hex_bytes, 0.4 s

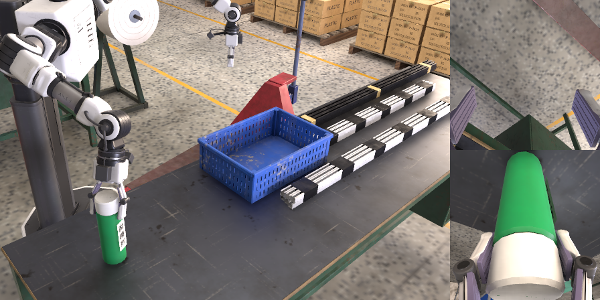R -269 740 888, -9 94 -33, 97 0 -24, 61. L 47 739 1918, 0 100 0, 6 0 100, 96. Camera 1739, 2 53 85, 100 -3 0

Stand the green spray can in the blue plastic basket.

72683C4607C57EA77B7838048097FF8008007FF000
